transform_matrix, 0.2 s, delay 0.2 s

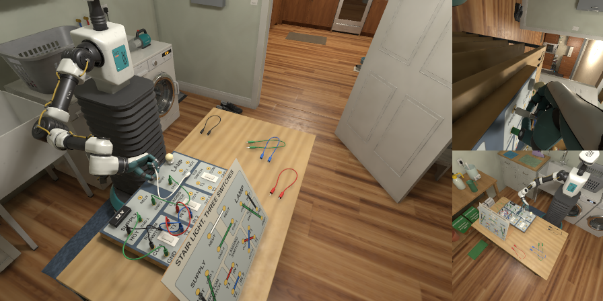R 514 -376 66, 82 20 -54, -27 96 -6, 3, tips 18 33 107, 18 59 109, 7 44 74, -10 40 66, -21 39 60. Base. Camera 1027 -895 830, -29 68 -67, 91 41 3
matrix: -0.512 -0.268 0.816 0.514 -0.192 0.962 0.195 -0.376 -0.838 -0.057 -0.543 0.066; gripper: 0.003; thumb: 0.018 0.033 0.107; index: 0.018 0.059 0.109; middle: 0.007 0.044 0.074; ring: -0.010 0.040 0.066; little: -0.021 0.039 0.060
base: 0.000 0.000 0.000

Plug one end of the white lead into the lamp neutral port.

matrix: -0.511 -0.268 0.817 0.514 -0.191 0.962 0.196 -0.376 -0.838 -0.056 -0.543 0.066; gripper: 0.000; thumb: 0.020 0.053 0.094; index: 0.023 0.039 0.095; middle: 0.007 0.044 0.069; ring: -0.010 0.040 0.061; little: -0.020 0.040 0.055
